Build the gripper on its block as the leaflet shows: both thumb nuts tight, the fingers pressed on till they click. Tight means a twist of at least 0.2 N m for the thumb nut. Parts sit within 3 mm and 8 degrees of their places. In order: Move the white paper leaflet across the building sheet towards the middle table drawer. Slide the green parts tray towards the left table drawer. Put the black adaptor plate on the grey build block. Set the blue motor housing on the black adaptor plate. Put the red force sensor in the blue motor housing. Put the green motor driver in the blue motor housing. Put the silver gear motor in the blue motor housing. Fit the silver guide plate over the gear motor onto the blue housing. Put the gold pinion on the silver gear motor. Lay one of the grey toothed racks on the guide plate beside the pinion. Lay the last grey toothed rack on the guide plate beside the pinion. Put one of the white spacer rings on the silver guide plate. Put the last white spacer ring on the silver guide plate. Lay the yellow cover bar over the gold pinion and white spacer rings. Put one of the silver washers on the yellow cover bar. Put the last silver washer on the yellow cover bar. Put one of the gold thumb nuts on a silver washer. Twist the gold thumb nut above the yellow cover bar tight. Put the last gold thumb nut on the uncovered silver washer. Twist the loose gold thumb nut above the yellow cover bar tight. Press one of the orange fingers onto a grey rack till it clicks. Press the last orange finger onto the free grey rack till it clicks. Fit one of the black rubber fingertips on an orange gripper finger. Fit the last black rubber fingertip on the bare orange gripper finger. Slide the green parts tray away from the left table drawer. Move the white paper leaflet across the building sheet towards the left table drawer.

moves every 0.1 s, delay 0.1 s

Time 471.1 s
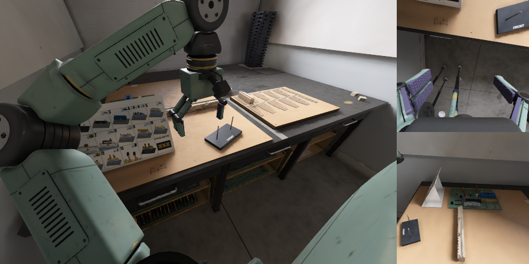C539 R499559332500600500585500552120e428541297

hold
R500497500
R500490500e500491500
R500483500e500482500
R500480500e499479500
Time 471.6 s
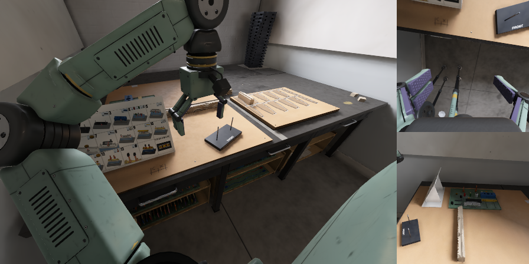C539 R499558332500600500585500552120e428542297

R500484500e499482500
R500489500e500488500
hold
hold
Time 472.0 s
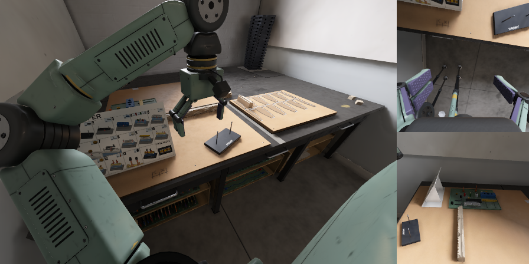C539 R499559332500600500585500552120e428541297

hold
R500500500
hold
B502500500
B509500498
B518500496
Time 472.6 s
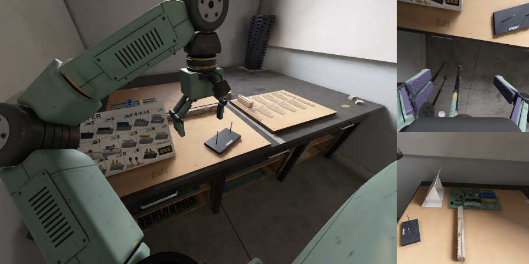C539 R499559332500600500585500552120e428541297

B529500494
B537500493
B545500491
B551500489
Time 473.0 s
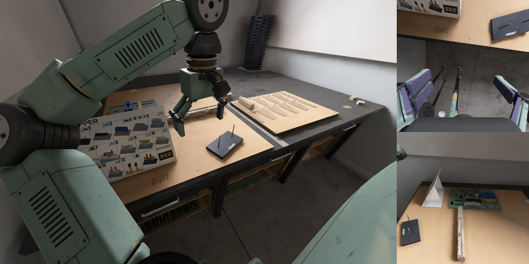C539 R499559332500600500585500552120e428541297

B558500488
B563500487
B566499486
B568499486
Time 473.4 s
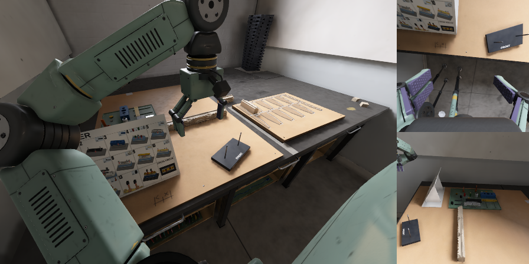C539 R499559332500600500585500552120e428541297

B568500486
B565500487
B564500487
B559500488
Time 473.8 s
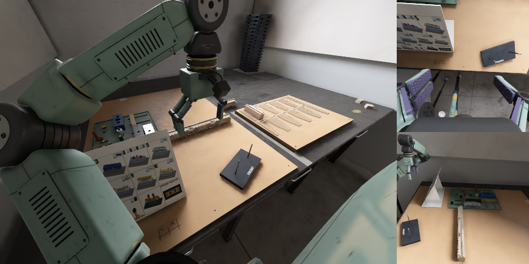C539 R499559332500600500585500552120e428541297

B554500488
B547499490
B541499492
B532500493
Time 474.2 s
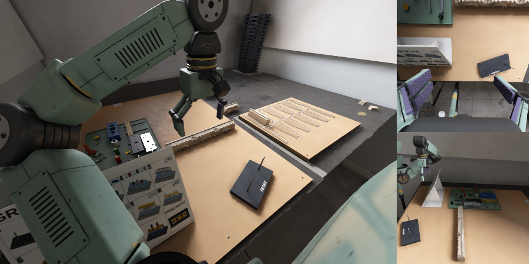C539 R499559332500600500585500552120e428541297

B524501495
B515500497
hold
hold
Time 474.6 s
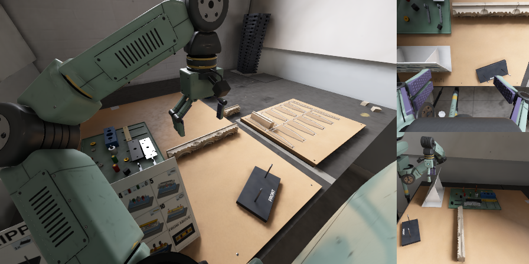C539 R499559332500600500585500552120e428541296

hold
hold
hold
hold
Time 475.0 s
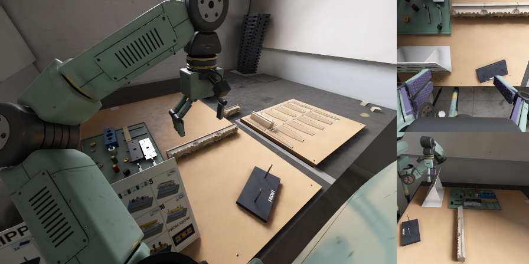C539 R499559332500600500585500552120e428541297

R499500499500499500460
R492502496498495501460
R484503492496490501460e490498485
R472505487493483501460e483496473
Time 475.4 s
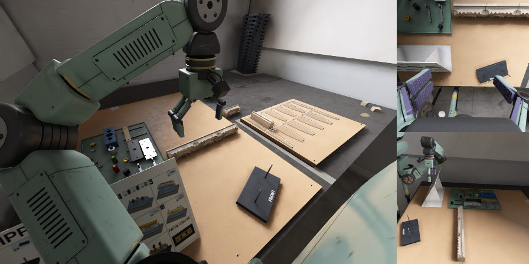C539 R498560331499600499584501555117e427541296

R462507482490477501460e479495462
R457509479488474500460e478497456
R455509479487473499460e479499454
R455509479488473498460e481500453
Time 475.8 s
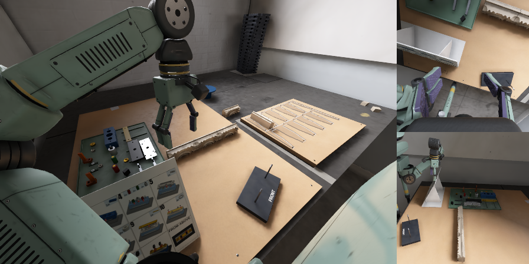C539 R483563324501599485562511578085e418539280

R456509479488473497461e484502453
R457509479488473496500e487504453
R457508480489473495500e490505453
R457508480490473494500e493506453
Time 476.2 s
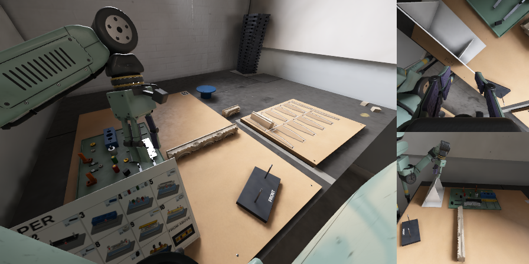C539 R463567314516594471526525593048e411541259

R457508480491473493500e496507455
R457509480491473492500e497509457
R457509480492473491500e499511458
R459509481494474491500e500513461
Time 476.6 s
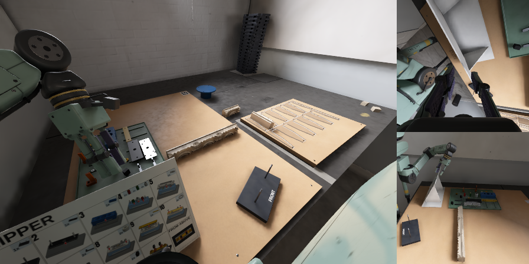C539 R444571305540586469490537592036e408544238

R462509481495474491500e501514464
R469508483496477491500e502513468
R478507486497481493500
R487505490498487495500
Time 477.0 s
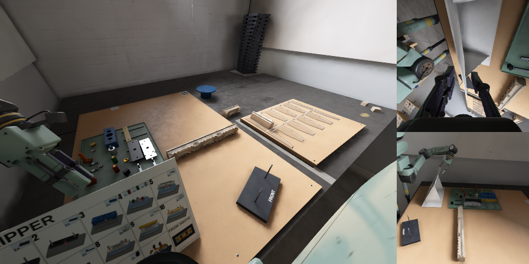C539 R428574297562577483463548579036e409551222

R493503494499493497500
hold
hold
R500500500500500500500
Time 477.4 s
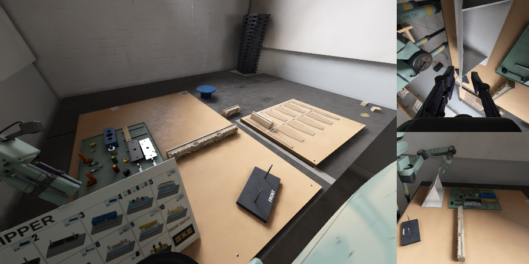C539 R424576294568573490455552573036e410553216

hold
hold
hold
R506504498501500501488
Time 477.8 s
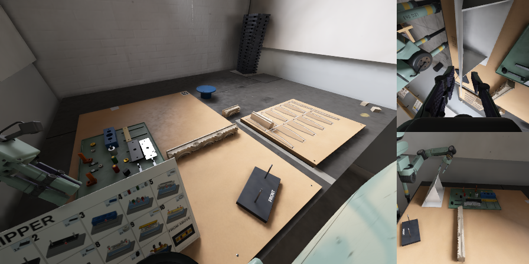C539 R424576294568573490455552573036e410553216

R512508495
R515511494501500501500
R516514495
R514514497
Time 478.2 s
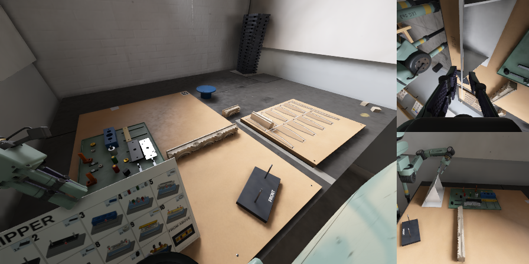C539 R428579292567574491454550573024e411554212

R511511499e502502494
R507508499e502500497
R504505499
R502502500
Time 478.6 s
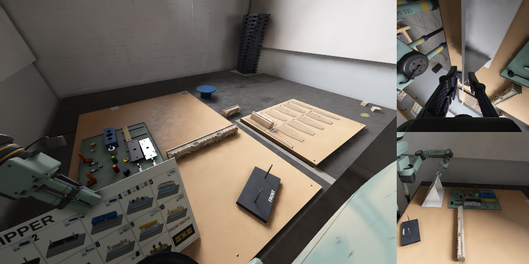C539 R433584291567574491454550573024e412556210

hold
R500500500
R500500500500500500476
hold
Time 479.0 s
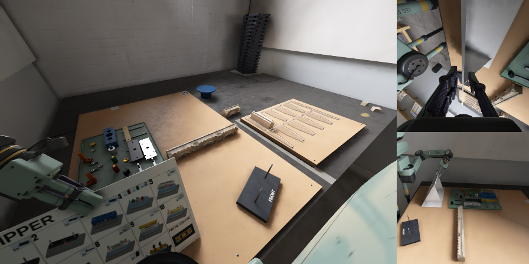C539 R434585291567574491454550573024e412556209

hold
hold
hold
hold
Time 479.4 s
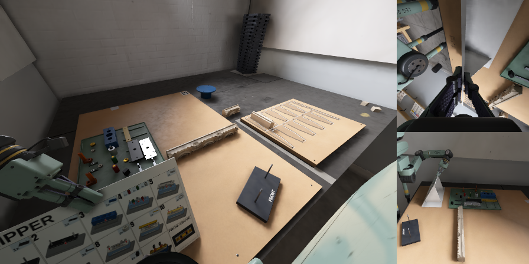C539 R434585291567574491454550573003e412556209

hold
hold
hold
hold
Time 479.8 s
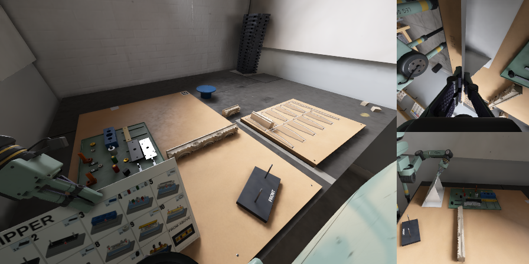C539 R434585291567574491454550573003e412556209

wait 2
R500498500
R500497500
R500496500
R500495500
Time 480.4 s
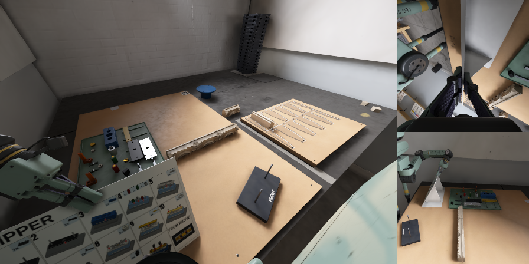C539 R434584291567574492454550574003e412556209

R500495500
R500496500
R499497500
hold
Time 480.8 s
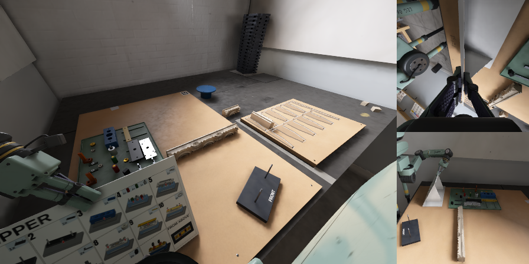C539 R434582291566574492454550574003e412555210

R500499500
hold
hold
hold
R503496504
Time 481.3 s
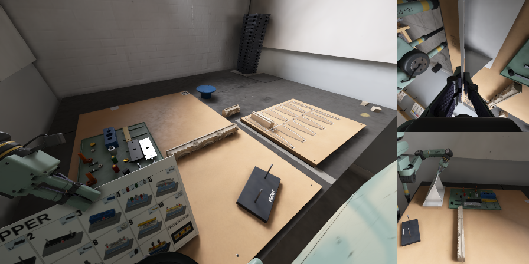C539 R434582291566574492454550574003e412555210

R507492509
R514490517
R521490524499499500500e498486518
R529493531500497499500
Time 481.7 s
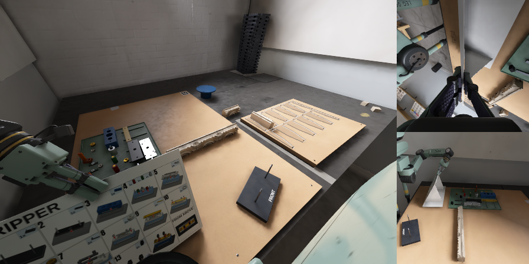C539 R438579297566574492454550573003e411553213

R535497536500496499500e490501527
R536499537500496500500e488506532
R536499538500496500500e487509536
R537499538500497499500e489507539
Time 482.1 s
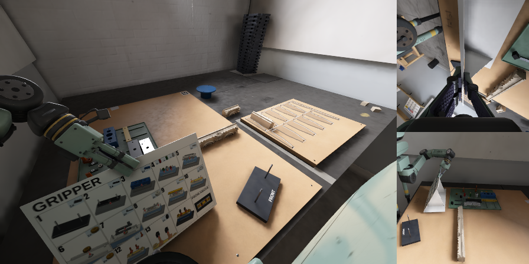C539 R453578312567574495449550571003e408551225

R537499537500497499500e491508542
R538499537e495504543
R538499536e499498543
R539499536500499499500e500504547
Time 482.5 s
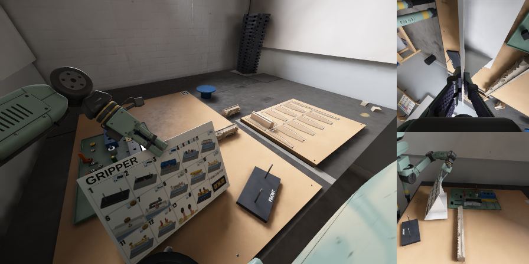C539 R470578329567574497447550569003e404553243

R538499536e503504547
R539499537500499499500
R539499536e510501547
R538500535e512506548
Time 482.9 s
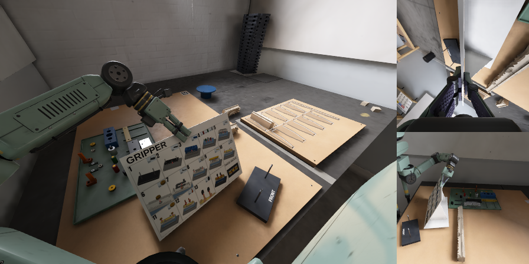C539 R487578345567574498447550568003e406553264

R537500535e516502546
R538499536
R539500536501501500500
R539500536501502500500
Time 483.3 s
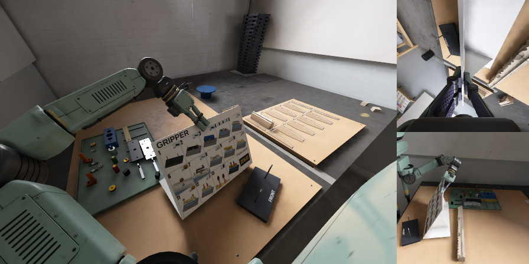C539 R504578360567574497447550568003e413553285

R539500536500503499500
R538500535500503499500
R539500535500503499500
R535500533501502500500
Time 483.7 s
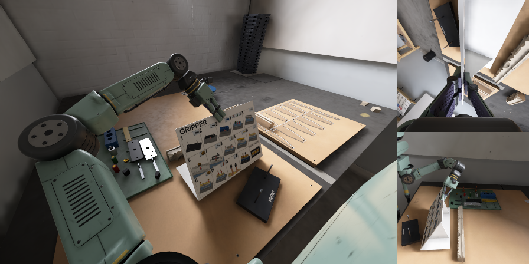C539 R521578376567574494451550571003e428553305

R532501530501502500500
R527501525501502499500
R522502521500502499500
R514506514
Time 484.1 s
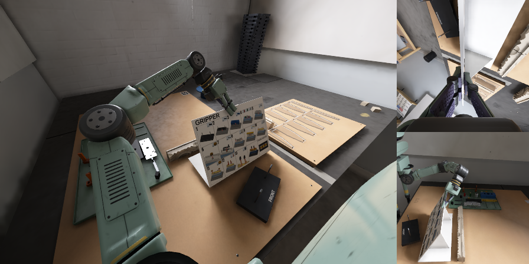C539 R534579388567574491454550573003e444554319

R508511508
R503512503
R500510501
R499507500
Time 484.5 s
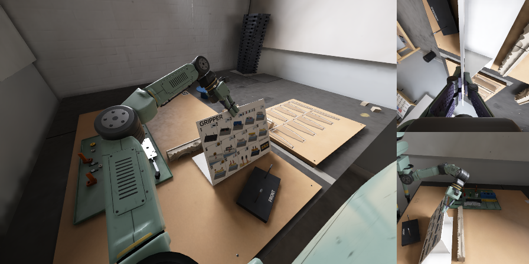C539 R538583391567574491454550574003e449557322

R500504500
R500502500
hold
R500501499500501501500
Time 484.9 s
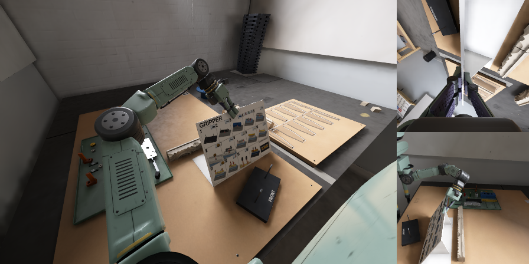C539 R537585392567574491454550573003e448558323

hold
hold
R500501500500500500518
hold
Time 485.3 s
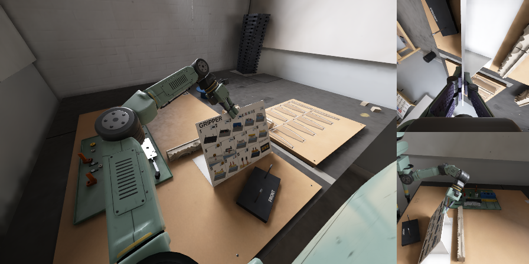C539 R537585391567574491454550574003e448558323

hold
hold
hold
hold
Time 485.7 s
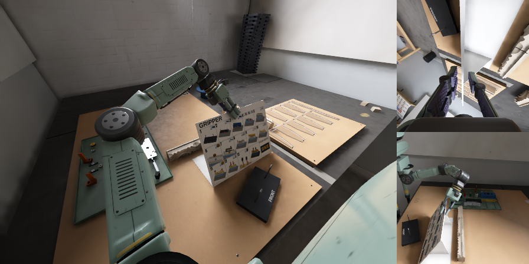C539 R537585391567574491455550574024e448558323

R499499500
R495494501
R488487501
R482482501e497489494
R477481498500501502496
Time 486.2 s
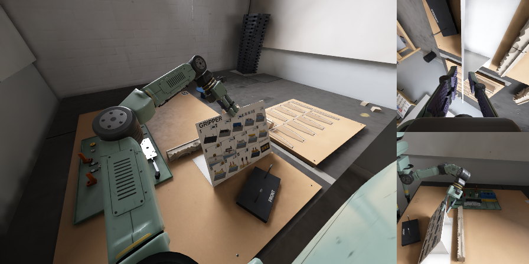C539 R534581392567574491455550574024e448557322

R469486488501501505500
R463491477501501507500e474492480
R456494469501502509500e469497477
R452496466501502511500e467502475
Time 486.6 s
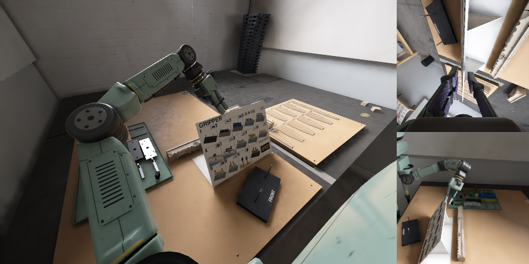C539 R520575385561579491452545575020e441552316

R450497465502502511500e468499472
R451497465501502511500
R451500465501503511500
R451505466501503511500
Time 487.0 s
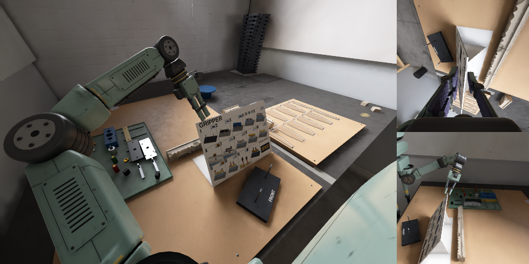C539 R498574369547588493447534578020e427550303

R451512467500502510500
R451518468500502510500
R454523471501503509500
R454528472501503508500
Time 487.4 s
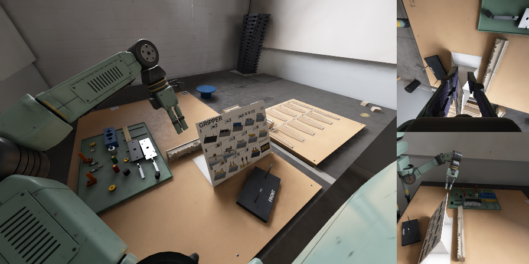C539 R477580355533594494445525580020e416549286

R455529473500502507500
R455530472500502508500
R456529473500502508500e487504460
R456529473501502508500e491501459
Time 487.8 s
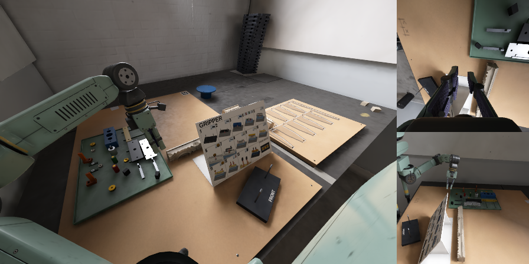C539 R457593343522597494445517582020e407555269

R455529472501502508500e491507458
R456528473501502507500e492513461
R456529474501502508500e494513462
R456531474501502508500e496514463
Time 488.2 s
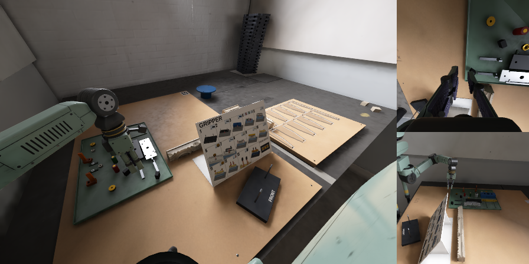C539 R437606331511599496446509584020e402558251

R462534477500502506500
R468537480500501504500
R477536486501501503500
R485530491
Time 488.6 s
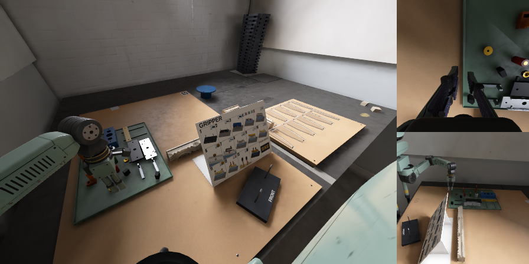C539 R421622321503600496447505585020e401566236

R491522495
R495514497
R498506498
hold
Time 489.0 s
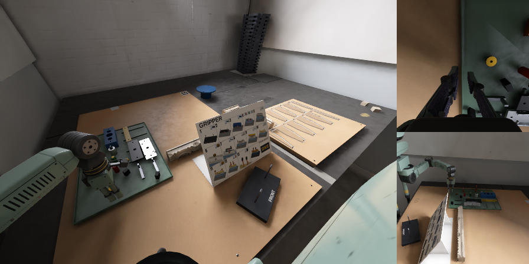C539 R418630319502600497448504585020e401572232

hold
hold
hold
R501510500499500500500
R501520500
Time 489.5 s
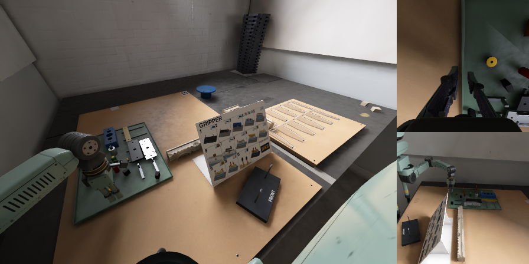C539 R418631319502600497448504585020e401572231

R501524500
R501521499
R501515499
R500509500
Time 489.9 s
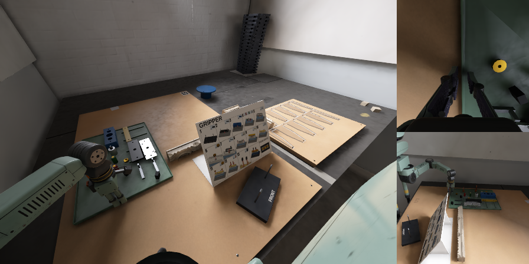C539 R418640318502600496448504585020e400576232

R500504500
hold
R500501500500499500480
hold
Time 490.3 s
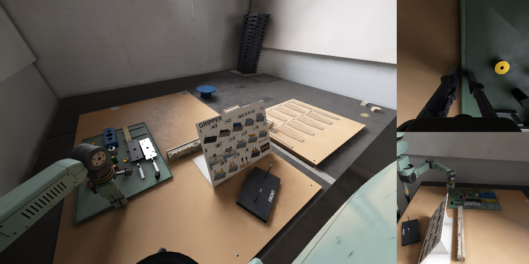C539 R418642318502600496448504585020e400577232

hold
hold
hold
hold
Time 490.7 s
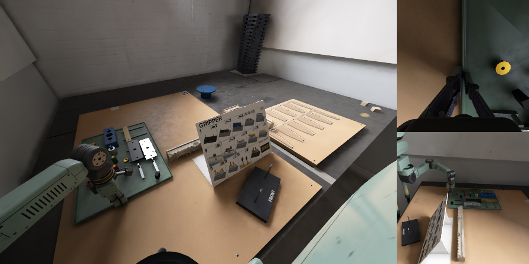C539 R418642318502600496447504585005e400577232

hold
hold
hold
hold
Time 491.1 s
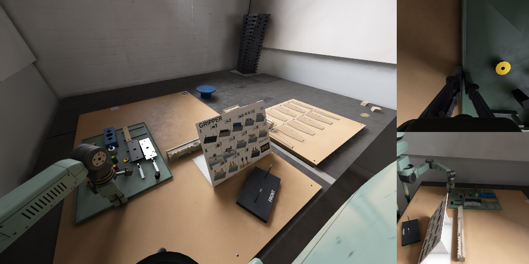C539 R418642318502600496447504585005e400577232

R502500496
R505500491
R511500482
R517500472
